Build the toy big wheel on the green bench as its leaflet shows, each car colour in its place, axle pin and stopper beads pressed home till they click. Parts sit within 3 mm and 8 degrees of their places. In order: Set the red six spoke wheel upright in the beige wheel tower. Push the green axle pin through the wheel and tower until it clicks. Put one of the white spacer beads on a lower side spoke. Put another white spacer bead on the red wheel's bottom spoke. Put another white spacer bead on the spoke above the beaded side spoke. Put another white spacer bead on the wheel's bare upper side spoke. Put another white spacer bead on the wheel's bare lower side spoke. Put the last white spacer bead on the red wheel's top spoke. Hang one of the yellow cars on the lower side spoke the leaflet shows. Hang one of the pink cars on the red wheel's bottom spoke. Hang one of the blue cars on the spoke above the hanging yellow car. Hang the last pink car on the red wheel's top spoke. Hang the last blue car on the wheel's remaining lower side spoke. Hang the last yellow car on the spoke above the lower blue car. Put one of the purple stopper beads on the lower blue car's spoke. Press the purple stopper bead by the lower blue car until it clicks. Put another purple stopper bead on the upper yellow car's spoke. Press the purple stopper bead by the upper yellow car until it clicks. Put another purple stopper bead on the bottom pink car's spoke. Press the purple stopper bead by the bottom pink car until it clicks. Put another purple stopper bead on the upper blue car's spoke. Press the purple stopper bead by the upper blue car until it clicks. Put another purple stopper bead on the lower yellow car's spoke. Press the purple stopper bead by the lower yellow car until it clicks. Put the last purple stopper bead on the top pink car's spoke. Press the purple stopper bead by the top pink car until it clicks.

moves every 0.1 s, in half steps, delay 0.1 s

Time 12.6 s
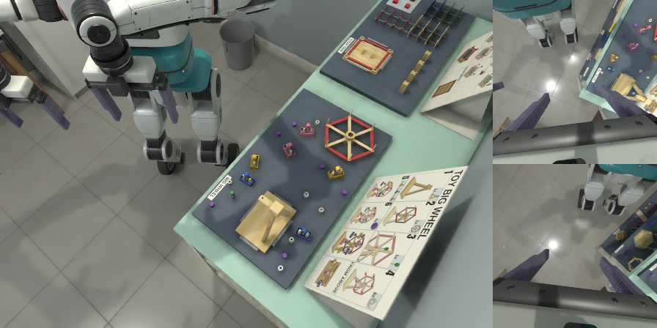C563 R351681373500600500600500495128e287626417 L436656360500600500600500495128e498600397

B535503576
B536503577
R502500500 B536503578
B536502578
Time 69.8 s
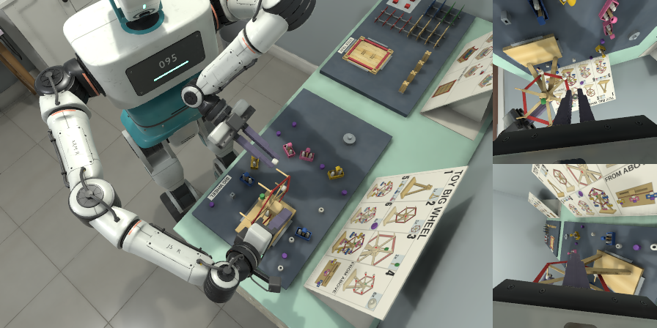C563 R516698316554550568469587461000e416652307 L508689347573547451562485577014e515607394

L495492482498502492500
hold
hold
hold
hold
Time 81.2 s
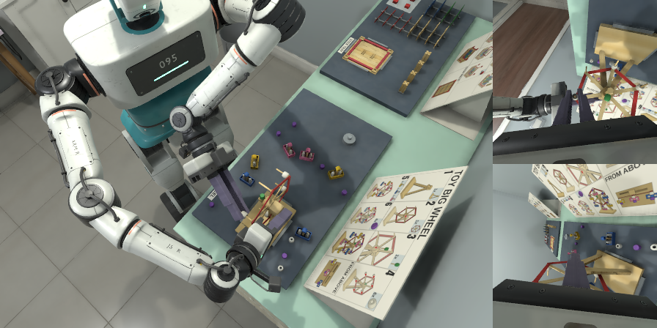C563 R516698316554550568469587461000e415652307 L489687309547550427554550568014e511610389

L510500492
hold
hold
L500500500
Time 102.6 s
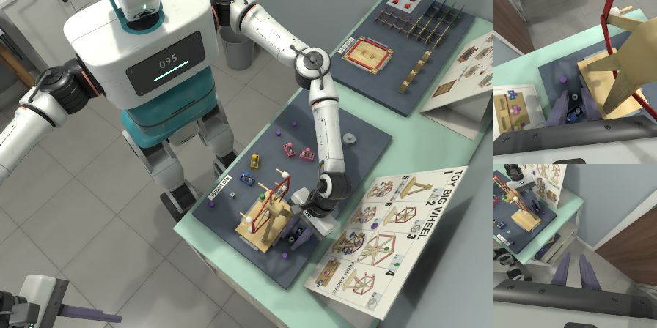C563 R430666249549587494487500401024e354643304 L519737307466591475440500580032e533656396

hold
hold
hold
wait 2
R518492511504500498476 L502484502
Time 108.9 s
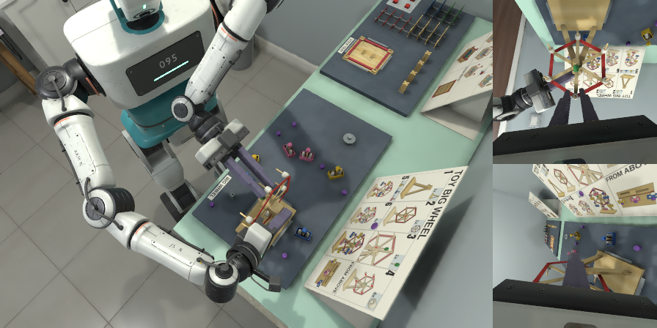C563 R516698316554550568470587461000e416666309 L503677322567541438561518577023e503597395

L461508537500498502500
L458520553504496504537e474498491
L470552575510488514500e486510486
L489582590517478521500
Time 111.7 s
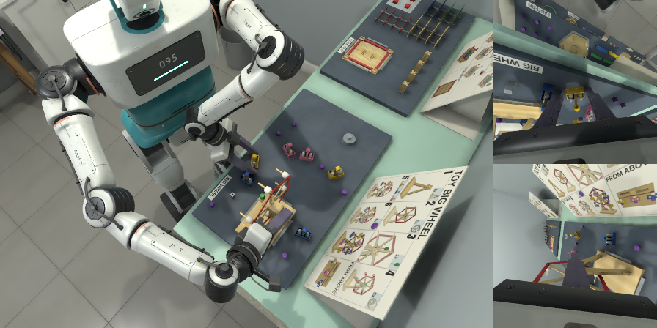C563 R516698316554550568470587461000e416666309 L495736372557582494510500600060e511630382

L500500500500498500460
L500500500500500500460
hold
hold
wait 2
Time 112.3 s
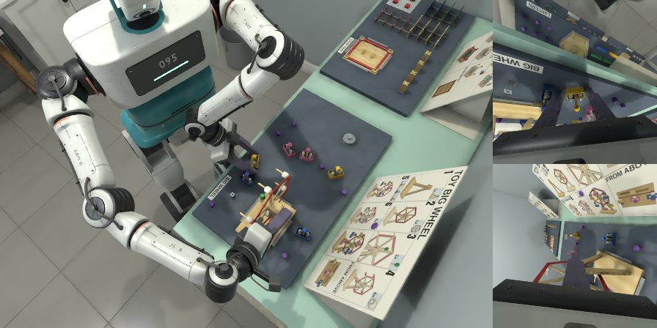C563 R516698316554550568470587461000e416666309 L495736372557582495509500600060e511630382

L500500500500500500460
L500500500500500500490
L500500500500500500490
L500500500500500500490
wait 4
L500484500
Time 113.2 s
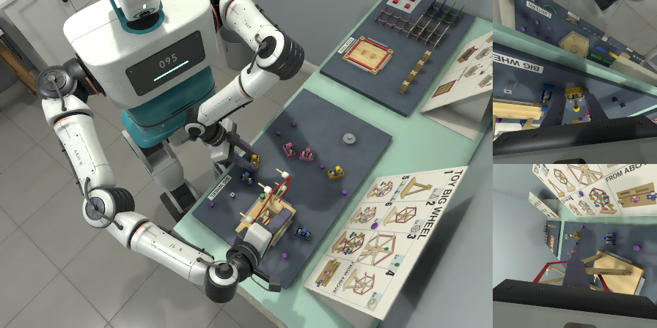C563 R516698316554550568470587461000e416666309 L495736372557582495509500600043e511630381

L500462496500504500500
L505432478500516502500
L508414454500528504500
L495430420502540502500
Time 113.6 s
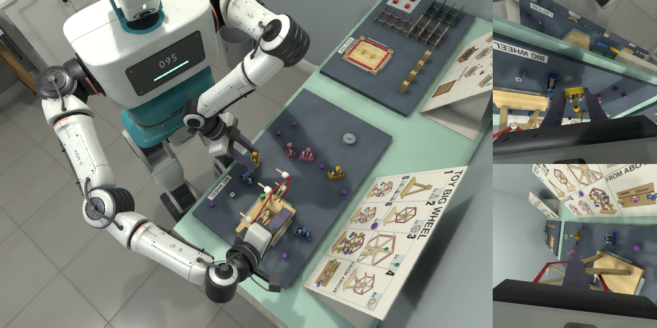C563 R516698316554550568470587461000e416666309 L496725369555583490518500598043e514623385

L479458395500548500500
L458480383498548498500
L446492384498544498500
L444498386498534498500
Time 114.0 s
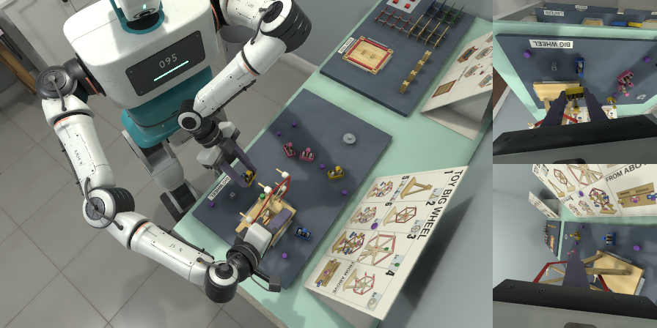C563 R516698316554550568470587461000e416666309 L489716346549583472550500587043e514616388

L450500388498522498500
L468502393498510500500
L491504402
L510504432
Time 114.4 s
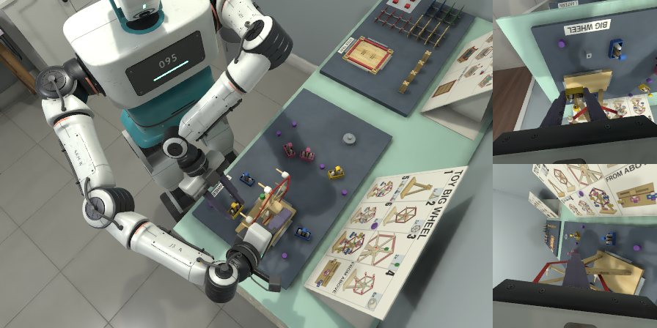C563 R516698316554550568470587461000e416666309 L481716322546582466561499579043e504621381

L519502461
L513502484
hold
L502500500
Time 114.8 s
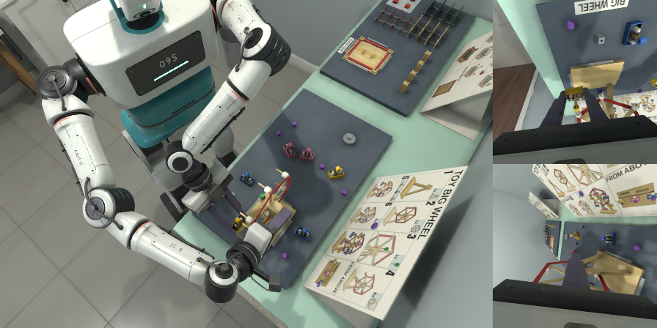C563 R516698316554550568470587461000e416666309 L484717314545582465561500579043e504624380

hold
L500500500
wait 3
L502500500
L502500498
L504500496
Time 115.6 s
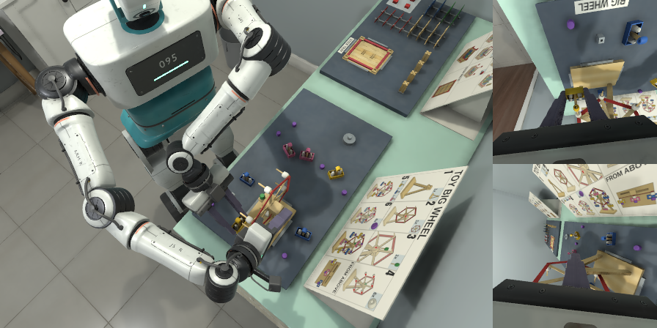C563 R516698316554550568470587461000e416666309 L484716314545582465561500579043e504624380

L506502496
L508500496
L510500492
L514500488
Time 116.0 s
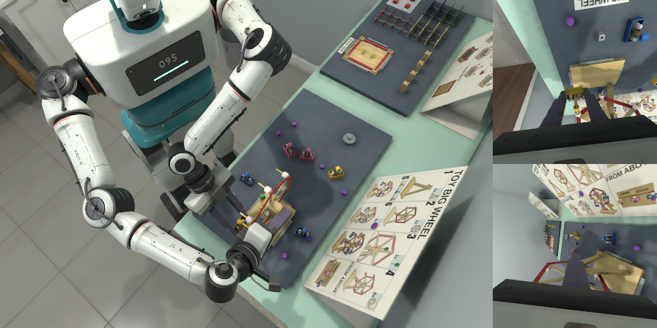C563 R516698316554550568470587461000e416666309 L486717313545582465561500579043e504625380

L518500487
L516500489
L510500492
hold
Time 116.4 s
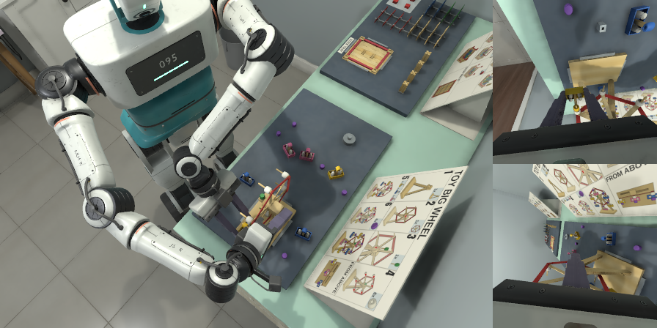C563 R516698316554550568470587461000e416666309 L489717310545582465561500579043e505625380

hold
L500500500
hold
L500500500500502500510
L500500500500502500508
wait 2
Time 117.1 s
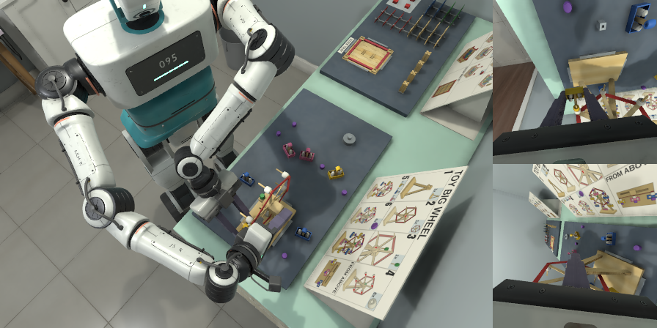C563 R516698316554550568470587461000e416666309 L489717310545582465562500578043e506625380

hold
hold
hold
hold
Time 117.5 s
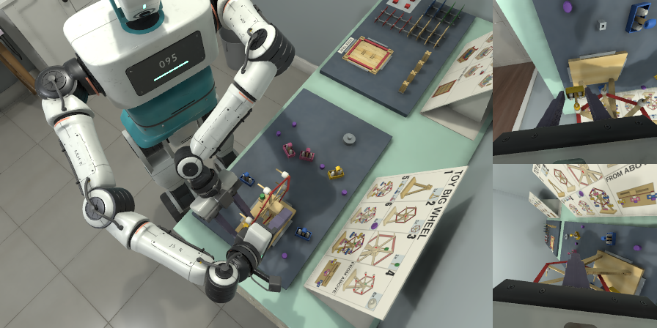C563 R516698316554550568470587461000e416666309 L489717310545582465562500578051e506625380

hold
L486500510500498500500
L475500523
L475500545500494502500e494482504
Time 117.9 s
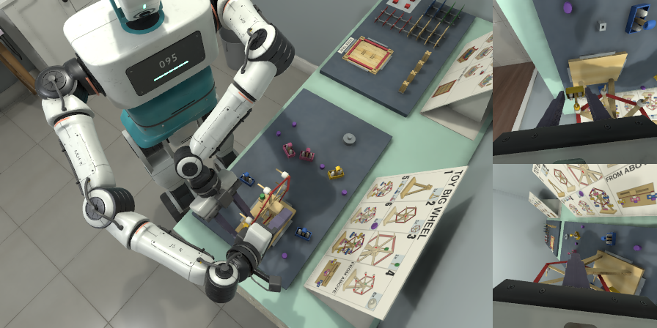C563 R516698316554550568470587461000e416666309 L488717311545582465561500579051e505625380

L488504566500488504509
L521506587502476508500
L551506604502464514500
L568508610503452516500
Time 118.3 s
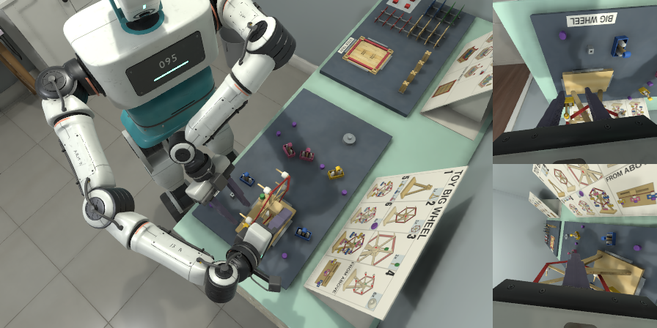C563 R516698316554550568470587461000e416666309 L487717325546584470553502585051e508621383

L572510612505444516500
L572512612506438514500
L572512612506436510500e562496552
L572512612506438506500e558496556
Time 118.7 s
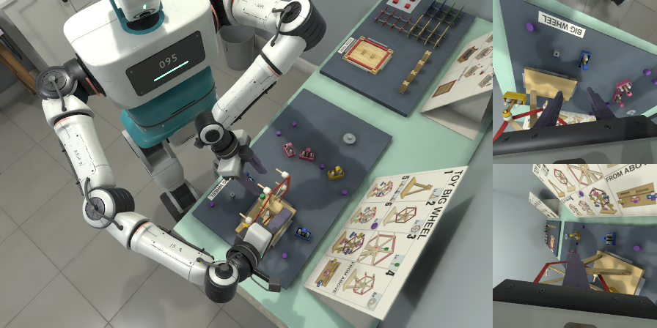C563 R516698316554550568470587461000e416666309 L502719349544589489515505599060e524619394

L570514610504442504500e558500562
L565518602504452502500e552504560
L559520588506462500500e544504555
L542520563504476500500e531512539
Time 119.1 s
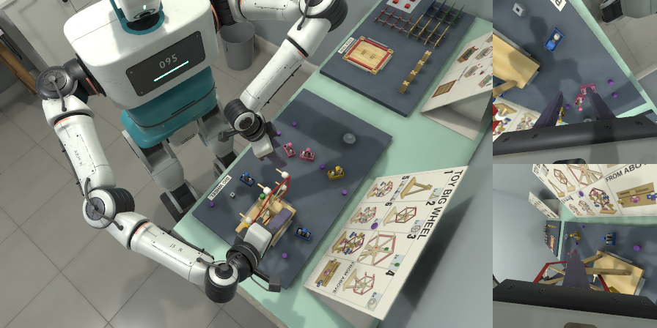C563 R516698316554550568470587461000e416666309 L517722373540591510473502596060e537619407

L525518535502488500500e523520525
L511510516e512516512
Le504510502
L500500500
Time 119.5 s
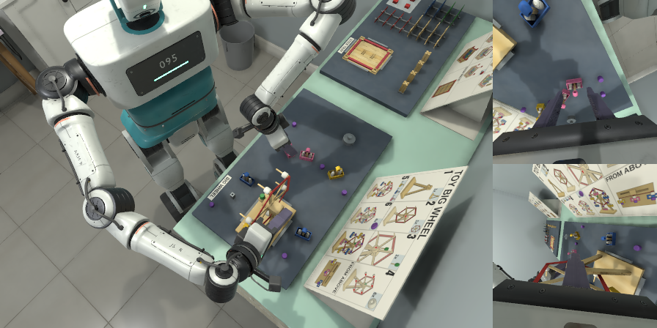C563 R516698316554550568470587461000e416666309 L523726383539591516462500592060e542622414

hold
hold
hold
hold
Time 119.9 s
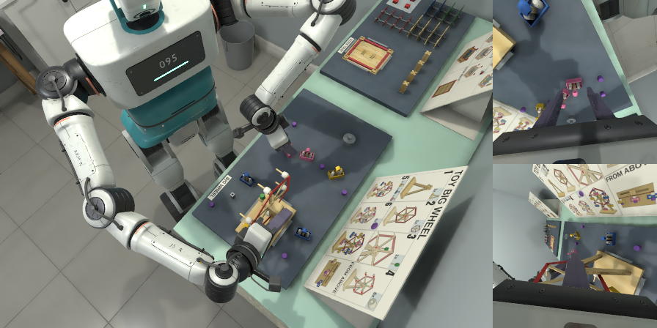C563 R516698316554550568470587461000e416666309 L523726383539591516462500592060e543623414

hold
hold
hold
hold
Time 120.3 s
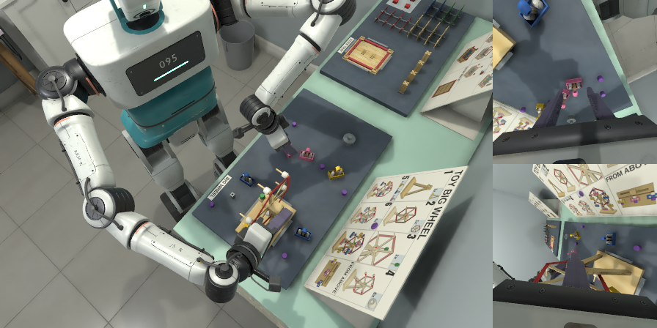C563 R516698316554550568470587461000e416666309 L523726383539591516462500592060e543623414

hold
hold
hold
hold
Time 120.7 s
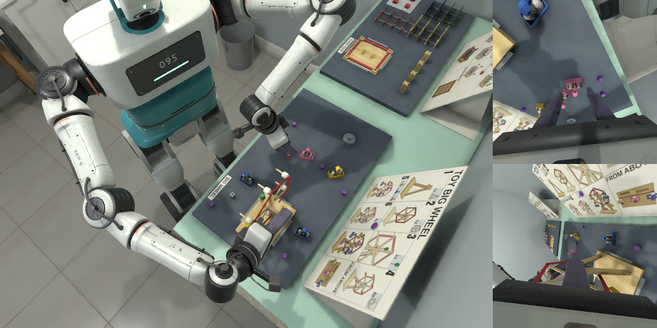C563 R516698316554550568470587461000e416666309 L523726383539591516462500592060e543623414

hold
hold
hold
hold
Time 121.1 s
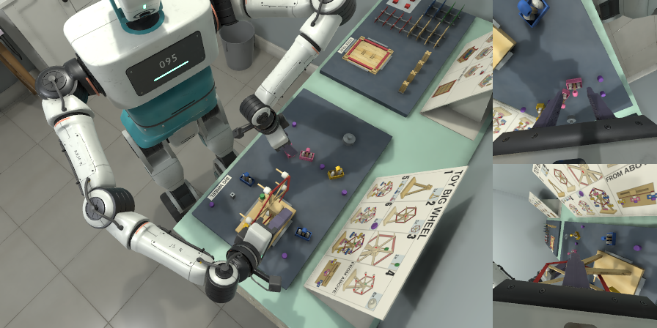C563 R516698316554550568470587461000e416666309 L523726383539591516462500592060e543623414

L500518500500498500500
L500534500500496500500
L500540500e504536488
L500538502e508544494
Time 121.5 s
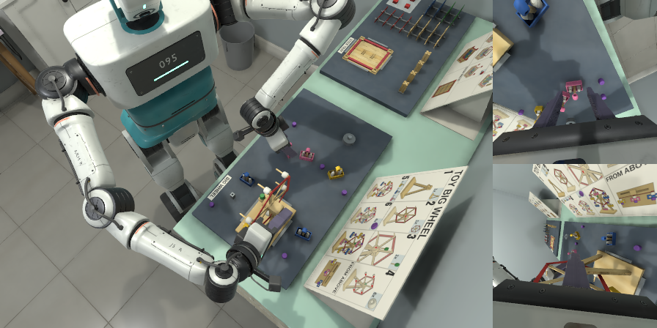C563 R516698316554550568470587461000e416666309 L523730382539591517460500592060e543625412

L500528502e508534498
L500518500
hold
hold
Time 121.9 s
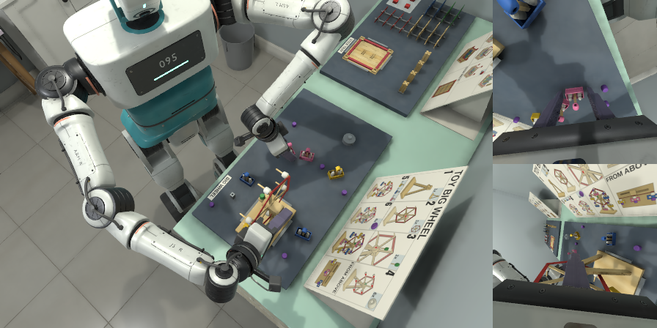C563 R516698316554550568470587461000e416666309 L523736383539591517460500592060e544632411

L500500500500500500460
L500500500500500500460
L500500500500500500460
L500500500500500500460
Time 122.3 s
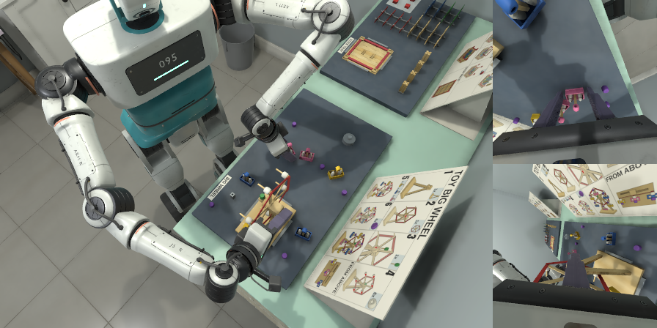C563 R516698316554550568470587461000e416666309 L523736383539591517460500592054e544632411

L500500500500500500490
L500500500500500500490
L500500500500500500490
hold
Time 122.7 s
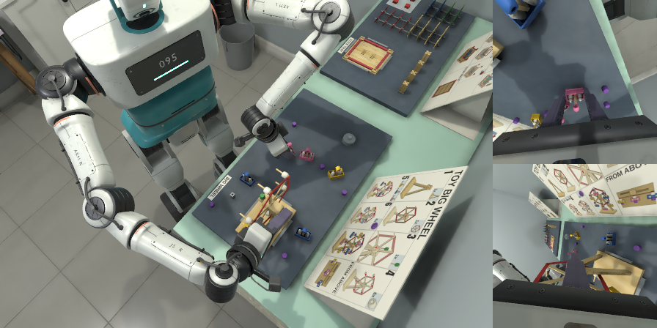C563 R516698316554550568470587461000e416666309 L523736383539591517460500592043e544632411

hold
hold
hold
hold
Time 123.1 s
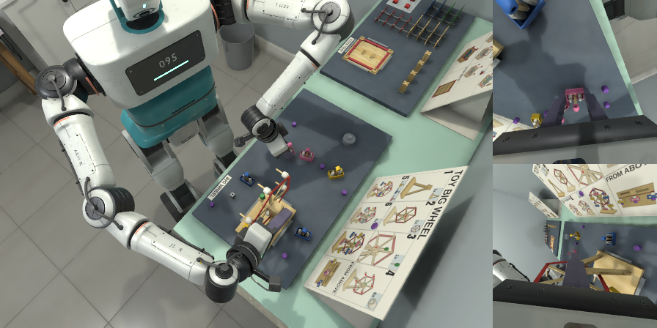C563 R516698316554550568470587461000e416666309 L523736383539591517460500592043e544632411

hold
L498482496500502500500
L489468484500506500500
L466470445500526504500
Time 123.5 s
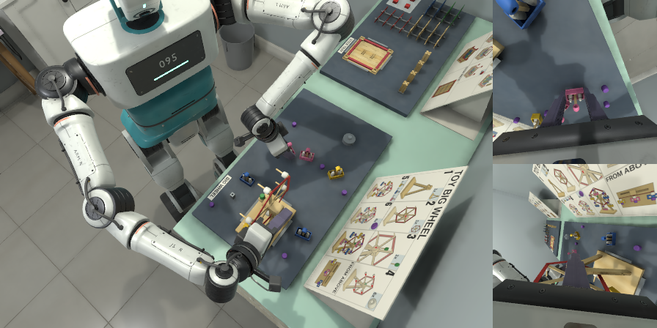C563 R516698316554550568470587461000e416666309 L523735382539591516461500592043e544631411

L441478408500548508500
L432486390500564506500
L434492390498572504500
L436494390496576502500e459492457
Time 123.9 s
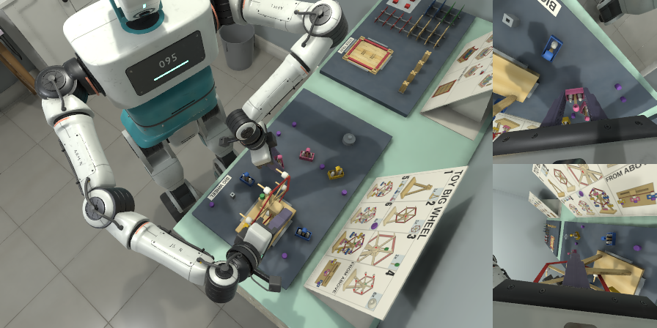C563 R516698316554550568470587461000e416666309 L512730365539592504492499600043e537629402

L438494390496576500500
L444494392496568496500
L453494397496556494500
L471496423496536496500
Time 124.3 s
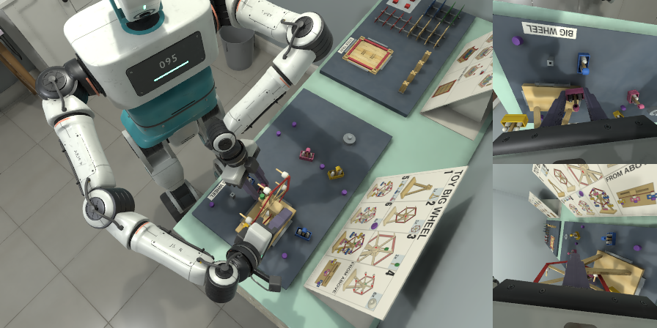C563 R516698316554550568470587461000e416666309 L499728341535592482546500589043e527629392

L492498450496518498500
L501500476
L502500494500502500500
hold
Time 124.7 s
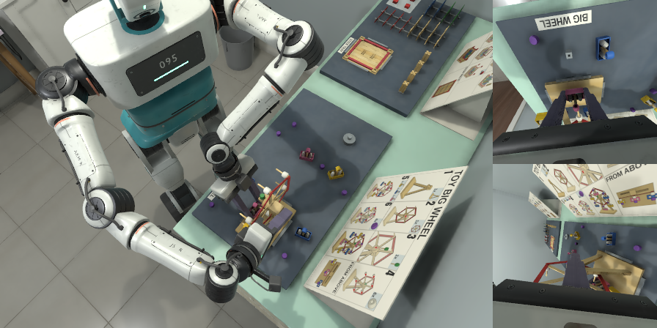C563 R516698316554550568470587461000e416666309 L495728329533591474561500579043e523630389

hold
hold
hold
hold
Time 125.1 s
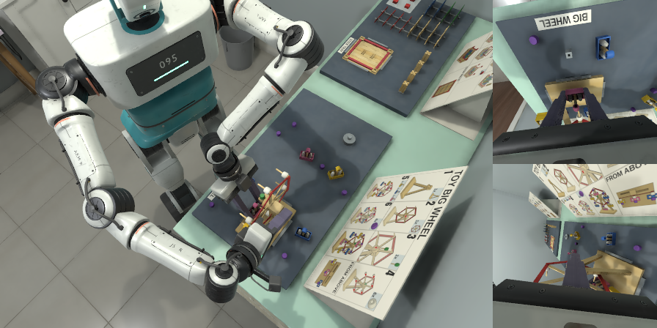C563 R516698316554550568470587461000e416666309 L495728329533591474562500579043e523630389

hold
hold
hold
hold
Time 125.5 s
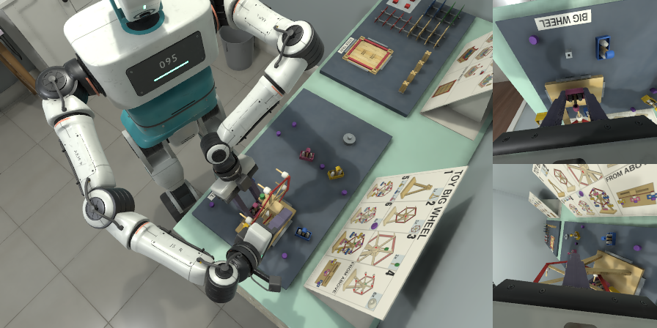C563 R516698316554550568470587461000e416666309 L495728329533591474562500579043e523630389

L502500496
L506502494
L506502494
L506500496
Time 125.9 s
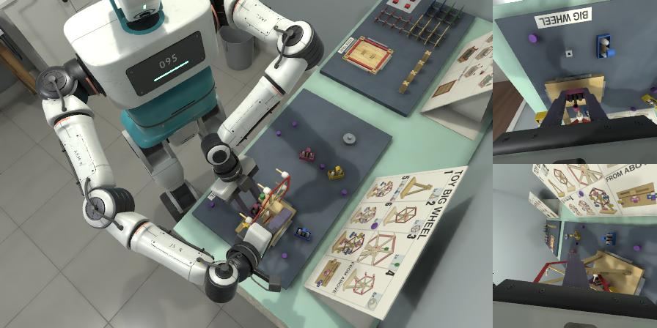C563 R516698316554550568470587461000e416666309 L496728328533591474561500579043e523631389

L508500494
L510500492
L516500489
L522500485
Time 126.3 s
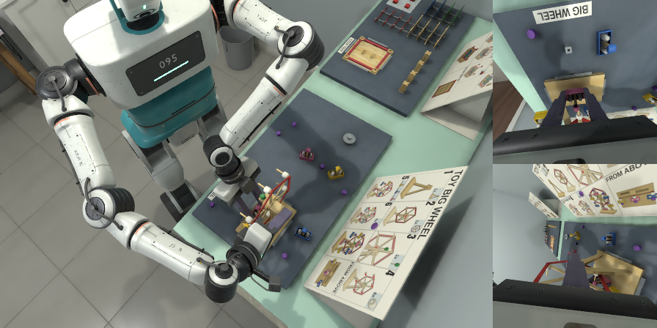C563 R516698316554550568470587461000e416666309 L497728327533591474562500579043e523631389

L524498485498500498500
L522498487
L516496489
hold
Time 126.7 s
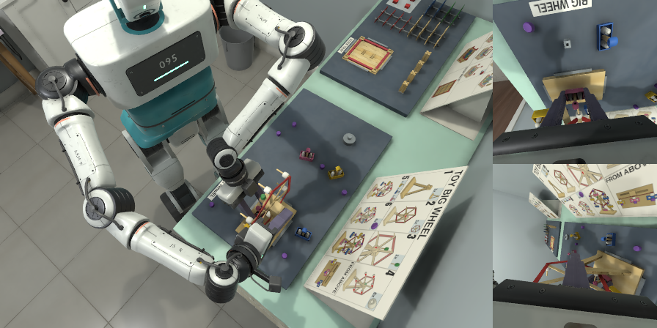C563 R516698316554550568470587461000e416666309 L499728325533591474562500578043e524631389

hold
hold
hold
L508496498
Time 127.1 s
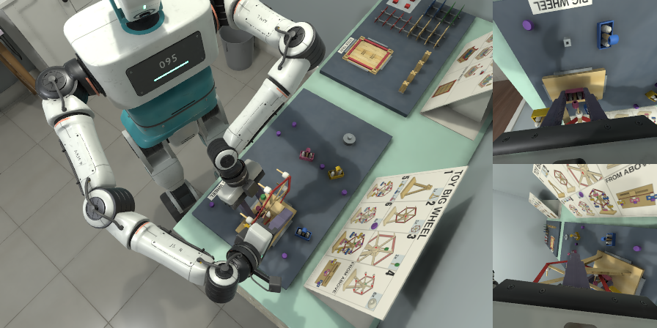C563 R517698316554550568470587461000e416666309 L499728325533591474562500579043e524632389

L506496498
L502496500
L500498502
L496498504
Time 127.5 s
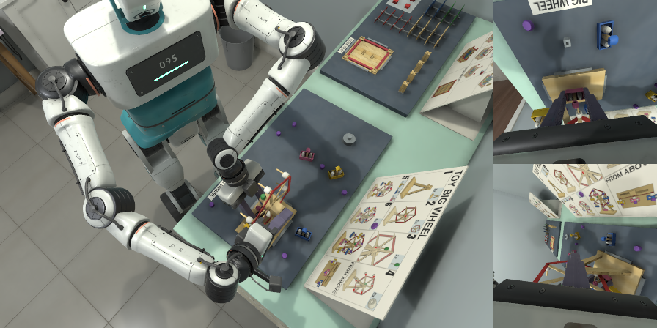C563 R516698316554550568470587461000e416666309 L499728325533591474562500579043e524631389

L494498506
L490498508
L490500508
L490500506
